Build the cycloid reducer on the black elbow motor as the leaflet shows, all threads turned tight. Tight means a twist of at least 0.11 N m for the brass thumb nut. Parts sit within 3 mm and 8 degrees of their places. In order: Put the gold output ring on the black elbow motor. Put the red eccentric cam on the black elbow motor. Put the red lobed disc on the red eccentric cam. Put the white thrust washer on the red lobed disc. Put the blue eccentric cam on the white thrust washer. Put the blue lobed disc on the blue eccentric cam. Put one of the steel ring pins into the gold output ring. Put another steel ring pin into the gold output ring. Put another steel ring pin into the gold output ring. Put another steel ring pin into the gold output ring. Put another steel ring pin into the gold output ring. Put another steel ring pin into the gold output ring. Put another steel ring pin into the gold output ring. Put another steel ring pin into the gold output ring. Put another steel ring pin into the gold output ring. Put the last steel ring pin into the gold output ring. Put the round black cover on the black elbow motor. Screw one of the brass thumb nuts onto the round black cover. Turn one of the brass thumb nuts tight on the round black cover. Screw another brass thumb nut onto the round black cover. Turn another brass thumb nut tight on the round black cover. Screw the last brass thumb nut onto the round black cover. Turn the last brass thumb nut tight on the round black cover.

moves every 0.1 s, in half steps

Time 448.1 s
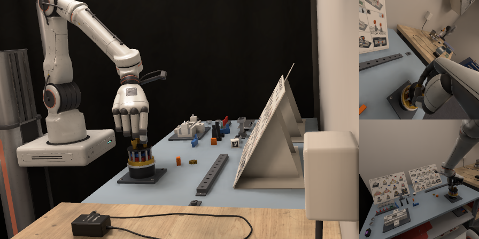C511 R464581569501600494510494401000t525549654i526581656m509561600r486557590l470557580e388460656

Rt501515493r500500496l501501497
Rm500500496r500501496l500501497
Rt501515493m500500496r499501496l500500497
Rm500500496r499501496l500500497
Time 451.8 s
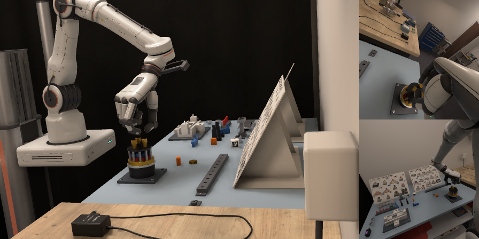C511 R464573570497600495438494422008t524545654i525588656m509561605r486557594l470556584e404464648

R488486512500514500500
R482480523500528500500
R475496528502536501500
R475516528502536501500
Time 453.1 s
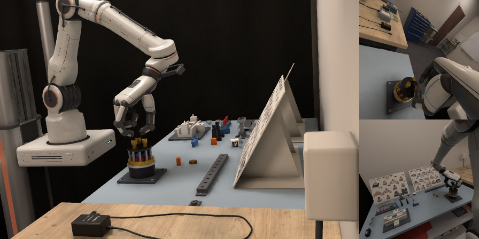C511 R459577576496600497419495442008t524545654i525588656m509561605r486557594l470556584e407465646

R497526501
R497512501
R497502501501502498500
hold
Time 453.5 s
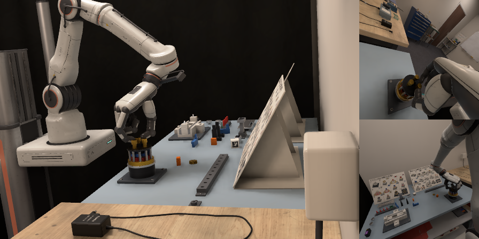C511 R459581576496600497419495442008t524545654i525588656m509561605r486557594l470556584e409466646

hold
Rt500503500i500498500
Rt500505500i500496500
Ri500496500
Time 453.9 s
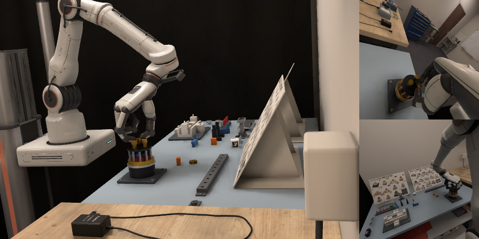C511 R459581576496600497419495442004t524548654i525586656m509561605r486557594l470556584e408466646

Rt500503500i500495500
Rt500498500i500495500
Ri500499500
Rt501504497i501496497m500500499r500500499l500500499
Rt502512495i502490494m500500496r500500496l500500496
Rt502516493i503486492m500499495l501500496
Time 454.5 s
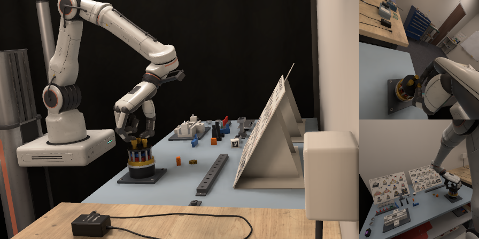C511 R459581576496600497418495442001t524549653i526582656m509561604r486557592l470556583e408466646

Rm500500495r500500496l501501496
Rt502515494i503486493m500500495r500500496l501501496
Rm500500495r500500496
Rm500500496r499501496l500501497
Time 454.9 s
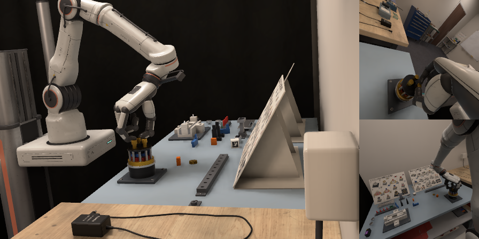C511 R459581576496600497418495442000t525550654i527582656m509561597r487557587l470557578e408466646

R500498500500504500500m500500496r499501496l500501497
R500498500500528500500m500500496r500501496l500501497
R500498500500554500500
R501498498500564500500m500501497r500501497l500501497
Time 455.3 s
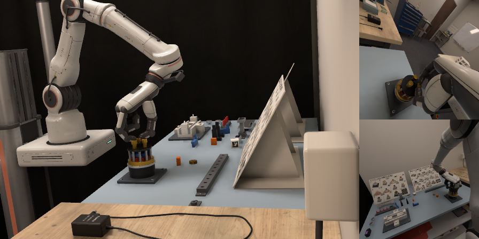C511 R459581576496600498408496460000t523551654i527582656m509561592r486558582l470558575e413468642

R500498500500566500500
R500498500502568501500
R500498500502564501500t507514493m500502498r499502499l500501499
R499498502500540500500
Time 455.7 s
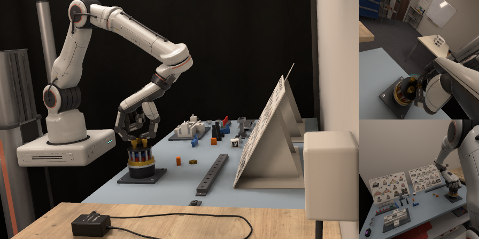C511 R460581576495600500400495509000t519551654i527582656m509563590r486559580l469559572e420475633

R499498502500514500500
Rr500502499
hold
Rt507511495i501489495
Rt502504498i500496498r500499500
